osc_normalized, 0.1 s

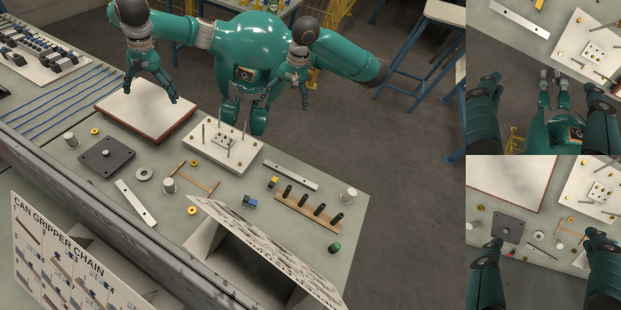R 531 -296 286, 0 -1 -100, 0 100 -1, 126, tips 0 -75 146, 12 74 147, -12 74 147. L 422 120 248, 0 0 -100, 0 -100 0, 126, tips 0 75 145, 12 -74 147, -12 -74 147. Base. Camera 1094 -10 765, -62 -1 -79, -13 99 8

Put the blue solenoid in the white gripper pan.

[-0.002, 0.003, 0.000, 0.000, 0.000, 0.000, -1.00, 0.000, 0.000, 0.000, 0.000, 0.000, 0.000, 0.000, 0.000, 0.000, 0.000, 0.000, 0.000, 0.000, 0.000, 0.000, -1.00, 0.000, 0.000, 0.000, 0.000, 0.000, 0.000, 0.000, 0.000, 0.000, 0.068, -0.051, 0.003]
